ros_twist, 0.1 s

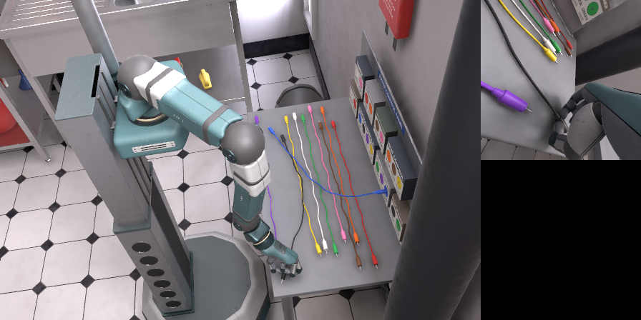R 347 -308 0, -13 -32 -94, 93 -37 0, 1, tips 18 35 106, 19 58 107, 7 43 66. Camera 324 -976 1359, -4 64 -76, 99 -9 -13

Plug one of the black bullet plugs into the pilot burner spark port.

twist: {linear: {x: 0.099, y: 0.043, z: 0.141}, angular: {x: -0.09, y: 0.24, z: 0.55}}
gripper: {position: 0.000}
thumb: {thumb_x: -0.001, thumb_y: -0.010, thumb_z: 0.014}
index: {index_x: -0.006, index_y: 0.023, index_z: 0.018}
middle: {middle_x: 0.000, middle_y: 0.000, middle_z: 0.000}
